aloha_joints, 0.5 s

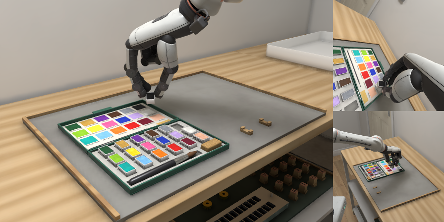R joints -32 2 114 23 27 -60, 531 363 79, 21 1 -98, 50 86 11, 13, tips 21 48 176, 34 84 179, 9 82 177, -14 60 84, -31 58 76. Torso joints 324. Base. Camera -175 458 339, 90 -17 -41, -19 -98 -1
[-0.563, 0.032, 1.988, 0.393, 0.479, -1.055, 0.10, 0.021, 0.048, 0.176, 0.034, 0.084, 0.179, 0.009, 0.082, 0.177, -0.014, 0.060, 0.084, -0.031, 0.058, 0.076, 0.324, 0.000, 0.000, 0.000]

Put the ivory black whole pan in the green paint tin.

[-0.463, -0.039, 2.090, 0.739, 0.701, -1.814, 0.00, 0.024, 0.054, 0.175, 0.033, 0.079, 0.177, 0.009, 0.083, 0.177, -0.014, 0.059, 0.085, -0.030, 0.058, 0.077, 0.324, 0.000, 0.000, 0.000]
